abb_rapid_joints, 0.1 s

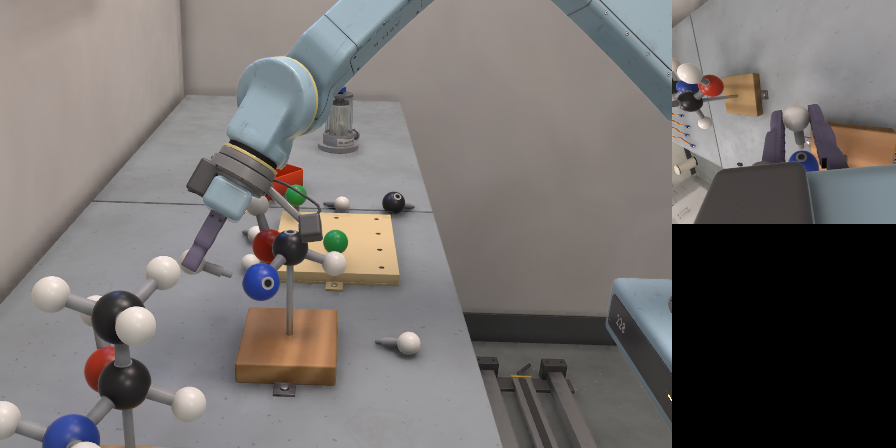R joints 14 44 26 93 18 21 -27, 700 106 145, 45 42 -79, 14 -91 -40, 24. Torso joints 482. Base. Camera 554 819 475, 0 -93 -37, -100 -1 3
MoveAbsJ [14.3,43.5,26.1,93.5,17.5,20.7,-27.1], vmax, fine, tool0;
g_MoveTo 24.5;
Set_torso [482.1];
Set_base [0.0,0.0,0.0];

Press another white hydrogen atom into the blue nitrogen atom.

MoveAbsJ [14.3,43.4,26.1,93.5,17.5,20.8,-27.1], vmax, fine, tool0;
g_MoveTo 0.0;
